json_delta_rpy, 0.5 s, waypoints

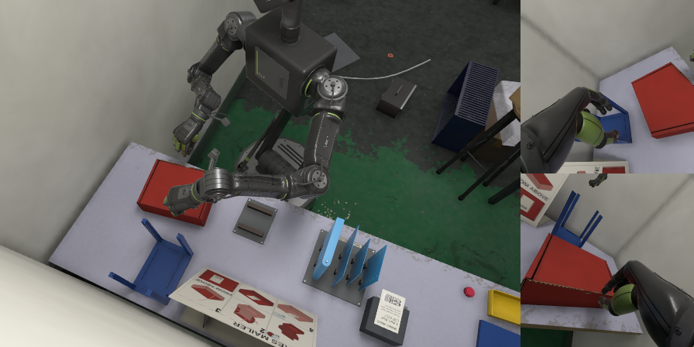R 467 -76 123, 39 5 -92, 91 12 39, 0, tips 16 34 125, 17 54 126, 7 44 74, -10 40 66, -22 39 59. L 619 159 279, 6 -3 -100, -69 72 -6, 39, tips 15 -20 125, 24 -74 125, 6 -74 125, -10 -40 66, -22 -39 60. Base. Camera 742 603 1280, -32 -33 -89, -72 69 1

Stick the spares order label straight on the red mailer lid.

{"right": {"position": {"x": 22.0, "y": 6.3, "z": 6.3}, "rotation": {"roll": -0.2, "pitch": 0.8, "yaw": 8.0}, "thumb": {"thumb_x": -0.3, "thumb_y": 6.9, "thumb_z": -0.8}, "index": {"index_x": 0.8, "index_y": -5.4, "index_z": -1.4}, "middle": {"middle_x": -0.5, "middle_y": 0.0, "middle_z": 0.0}, "ring": {"ring_x": -0.1, "ring_y": -0.2, "ring_z": 0.2}, "little": {"little_x": 0.2, "little_y": 0.1, "little_z": 0.0}}, "left": {"position": {"x": -2.1, "y": 101.0, "z": 68.5}, "rotation": {"roll": -18.5, "pitch": -11.0, "yaw": 0.3}, "grip": 0.31, "thumb": {"thumb_x": 0.0, "thumb_y": -3.2, "thumb_z": 0.6}, "index": {"index_x": 0.0, "index_y": 4.7, "index_z": 0.0}, "middle": {"middle_x": 0.0, "middle_y": 3.9, "middle_z": -0.5}, "ring": {"ring_x": 0.1, "ring_y": -0.7, "ring_z": 0.0}, "little": {"little_x": 0.6, "little_y": 0.0, "little_z": 0.0}}, "base": {"forward": 0.0, "left": 0.1, "turn_left": 0.0}}
